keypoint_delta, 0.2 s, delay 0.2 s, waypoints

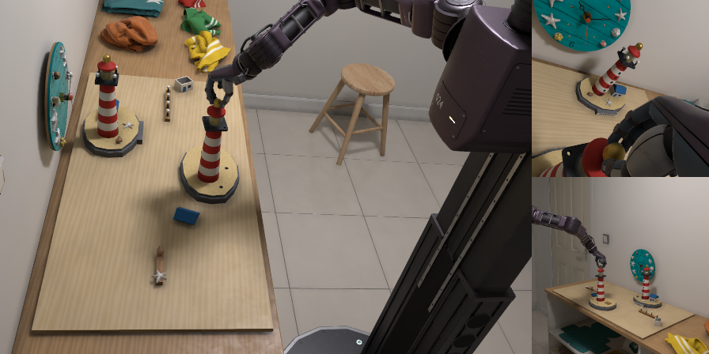R 10 749 1150, 0 100 -1, -83 0 57, 13, tips 13 27 104, 20 52 105, 5 52 105, -9 36 47, -18 35 43. Base. Camera 1032, 11 64 76, 99 -17 0

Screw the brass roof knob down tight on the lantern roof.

R499501499485499501520500499t501512496i499494498m501494497r500500500l500500501 B500500500
